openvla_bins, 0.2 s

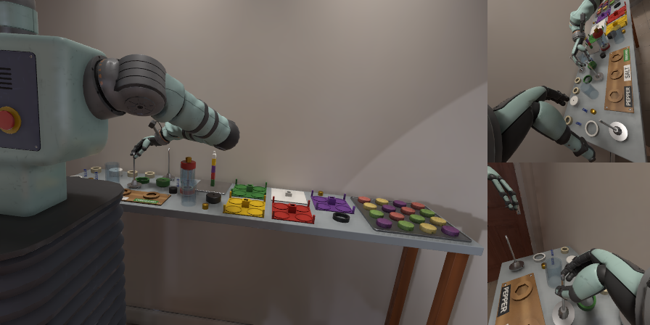R -421 -28 1059, -62 76 -20, -56 -24 79, 18, tips 13 24 105, 20 54 105, 5 54 105. L -681 -130 966, -8 97 24, -72 11 -69, 81, tips 13 10 103, 20 -89 104, 5 -90 105. Base. Camera 1244, 8 -97 -24

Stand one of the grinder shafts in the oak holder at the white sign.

128 129 128 128 128 128 52 128 130 128 128 127 128 128 127 128 128 128 128 128 128 128 255 128 128 128 128 128 128 128 128 128 128 128 128
